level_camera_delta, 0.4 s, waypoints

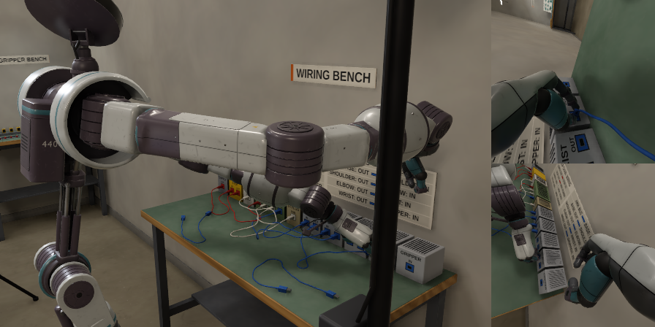R 485 432 1233, 20 98 -1, 4 0 100, 14, tips 24 34 133, 26 83 136, 9 55 93. L 401 686 1359, 57 72 40, -60 3 80, 0, tips 14 -44 152, 31 -67 154, 9 -56 79. Base. Camera 739, 0 27 96, 100 2 0

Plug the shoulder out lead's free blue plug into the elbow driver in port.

R503503501500500500499t500499500i499499500m500500500 L493504497501500500501t509480494i497515494m500500500 B500500500
